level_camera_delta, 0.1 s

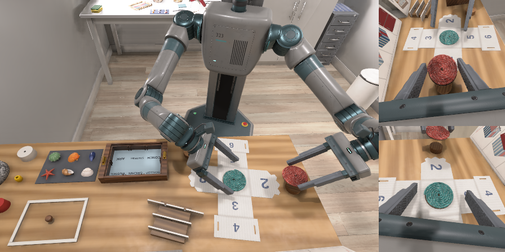R 154 620 334, 74 64 -23, -29 -1 -96, 116. L 349 577 313, -76 65 -7, -9 0 100, 73. Base. Camera 667, 2 75 66, 100 -2 0

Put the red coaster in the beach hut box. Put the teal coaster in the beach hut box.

R451482505502489508500 L445499507500501501495 B500500500
